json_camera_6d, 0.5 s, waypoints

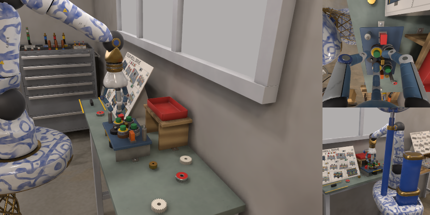R -170 4 965, -2 93 38, 99 8 -14, 30, tips 0 -23 146, 20 12 147, -20 12 147. Base. Camera 502, 2 -93 -37
{"arm": {"position": [-0.170, 0.004, 0.965], "rotation": [0.161, -0.370, 0.915, 0.987, 0.075, -0.143], "gripper": 0.030, "thumb": [0.000, -0.023, 0.146], "index": [0.020, 0.012, 0.147], "middle": [-0.020, 0.012, 0.147]}, "base": [0.000, 0.000, 0.000]}

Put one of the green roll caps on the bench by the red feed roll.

{"arm": {"position": [-0.165, 0.025, 0.964], "rotation": [0.153, -0.365, 0.918, 0.988, 0.068, -0.137], "gripper": 0.031, "thumb": [0.000, -0.023, 0.147], "index": [0.020, 0.012, 0.147], "middle": [-0.020, 0.012, 0.147]}, "base": [0.000, 0.000, 0.000]}
